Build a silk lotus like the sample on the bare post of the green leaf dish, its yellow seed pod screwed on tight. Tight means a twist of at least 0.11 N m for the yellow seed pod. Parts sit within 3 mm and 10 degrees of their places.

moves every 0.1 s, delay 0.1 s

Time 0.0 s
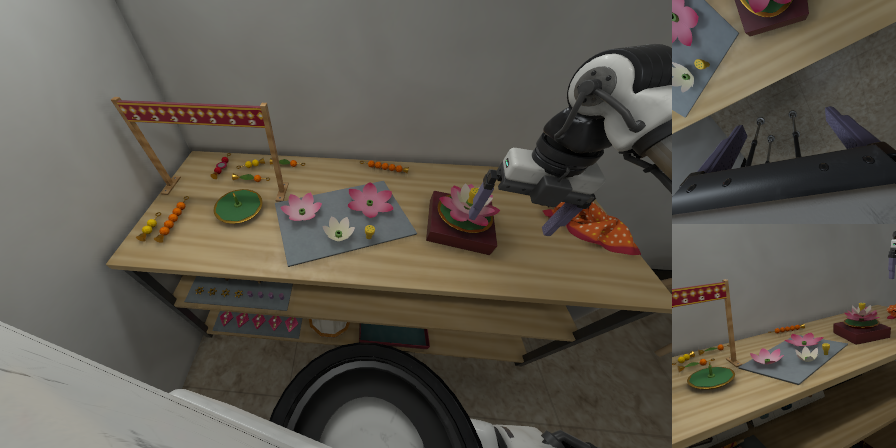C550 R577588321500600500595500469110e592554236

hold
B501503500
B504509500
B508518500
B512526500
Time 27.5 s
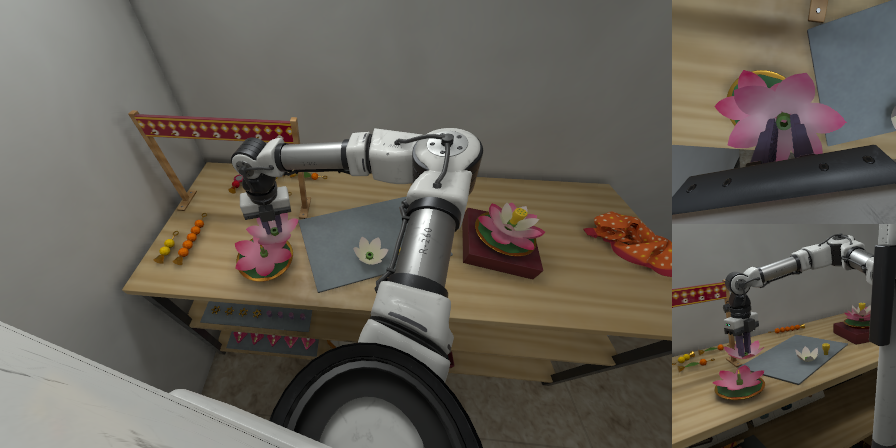C550 R457638357501600500597499523019e542560327

R478509488500498501500
R490510494
R497507498
hold
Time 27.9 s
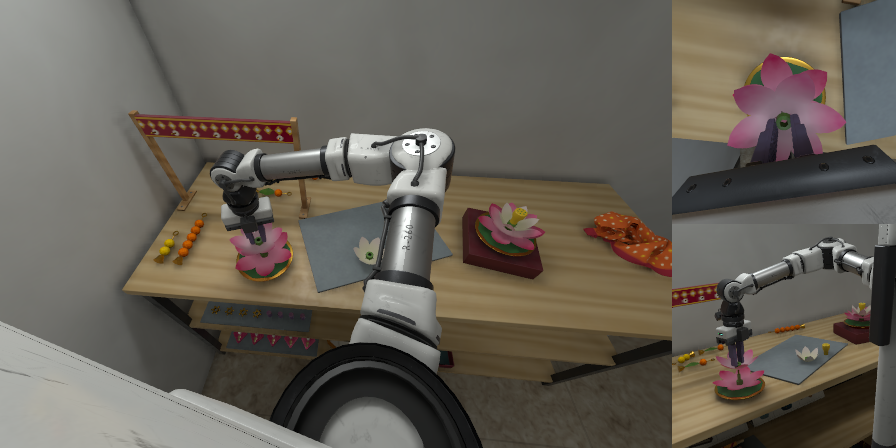C550 R449642353501600500597500525019e534562330

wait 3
R500501501
R501503501
R501505500500499500500
R500505500
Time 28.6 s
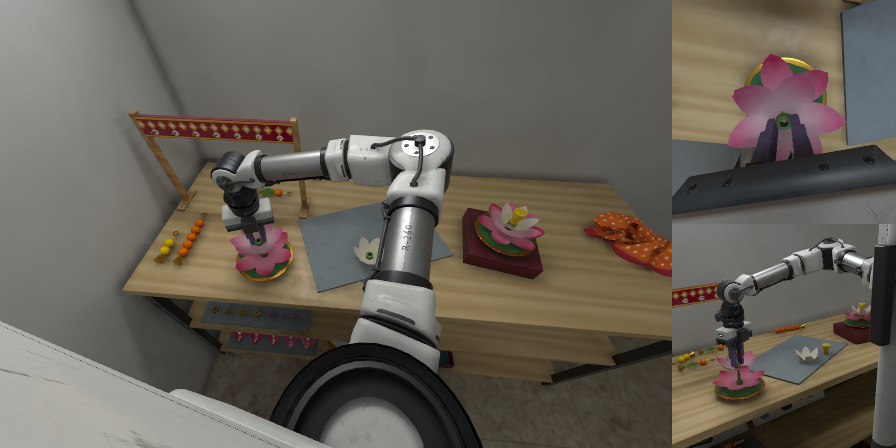C550 R449643353500600500597500525019e534563330

R500505500
R500506500
R500506500
R500505500
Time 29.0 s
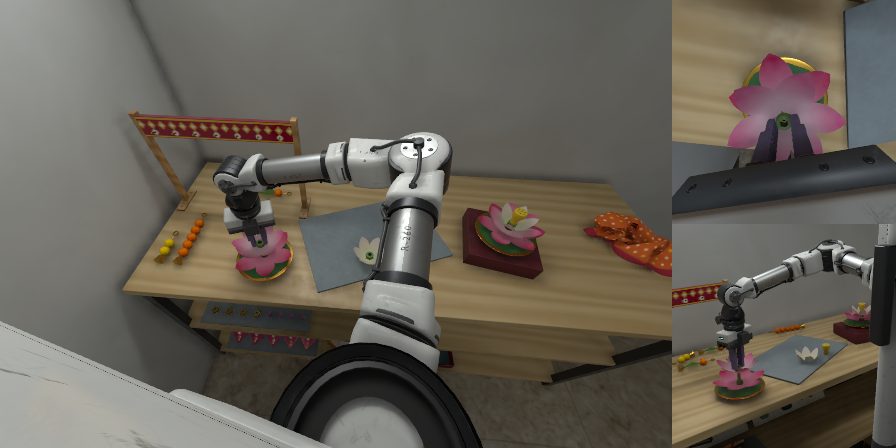C550 R449645353500600500597500526019e534564331

R500505500
R500506500
R500506500
R500505500
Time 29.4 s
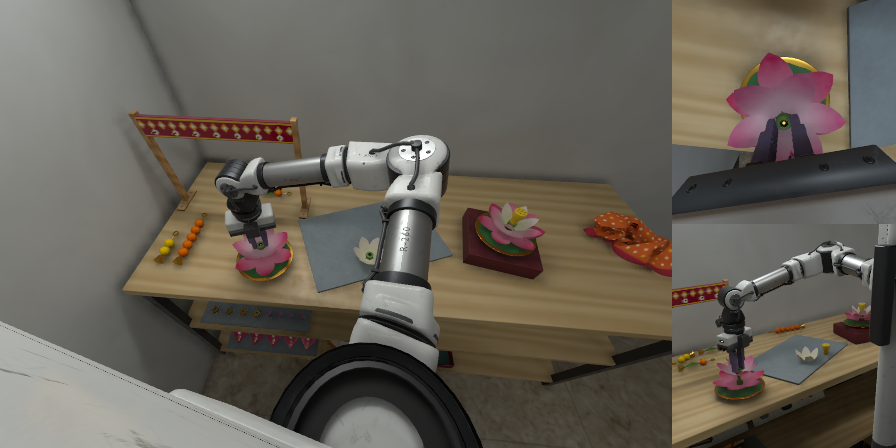C550 R449648353500600500597500526019e534566331

R500505500
R500505500
R500505500
R500505500
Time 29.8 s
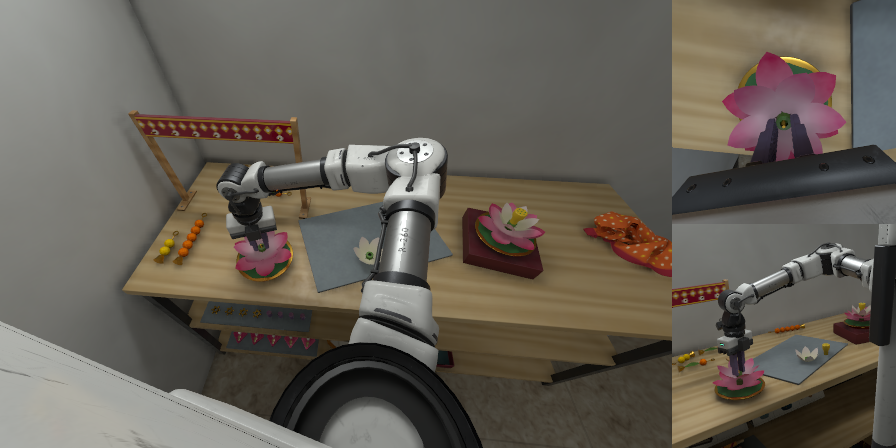C550 R449650353500600500597500526019e533567331

R500506500
R500506500
R500505500
R500505500
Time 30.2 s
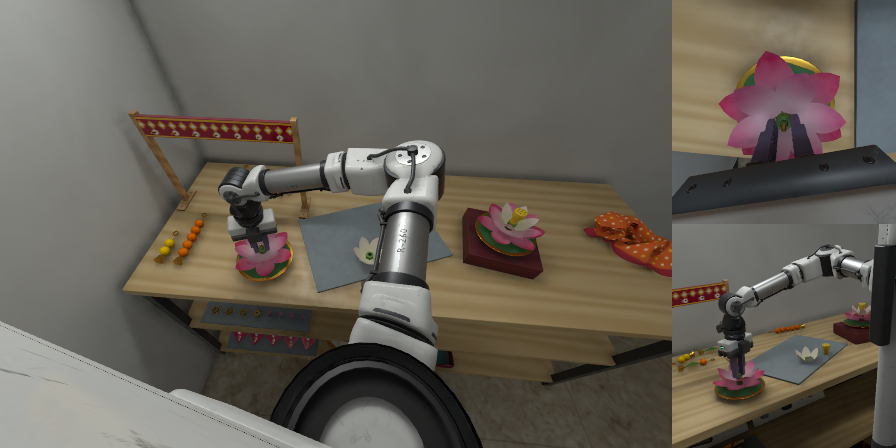C550 R449652353500600500597500526019e533568331

R500504500500500500515
R500502500500500500507
hold
hold
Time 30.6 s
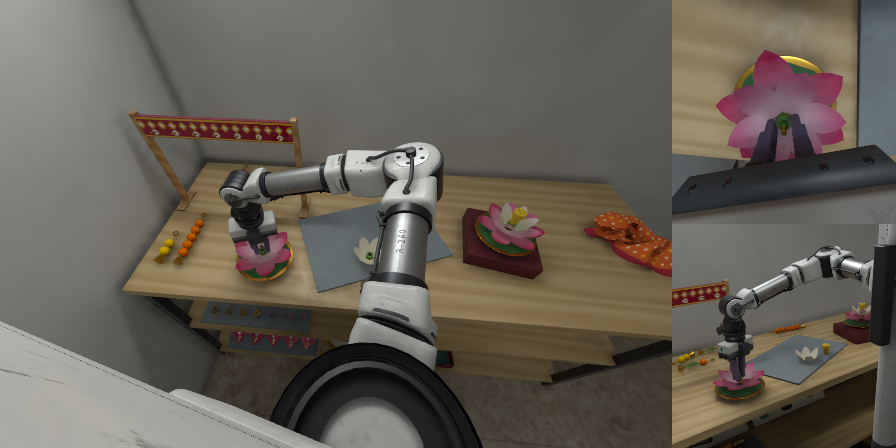C550 R449654353500600500597500526027e533569332

hold
hold
hold
hold
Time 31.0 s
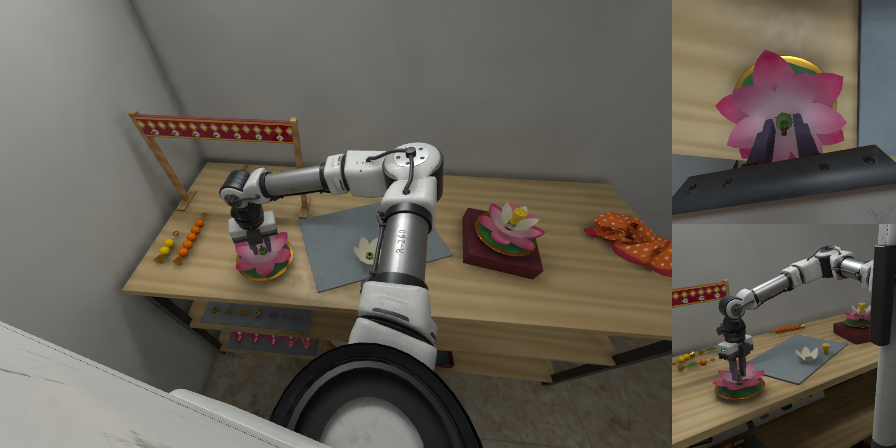C550 R449654353500600500597500526026e533569331

R500492500
R501482500
R506470500500501500500
R513465500500502500500
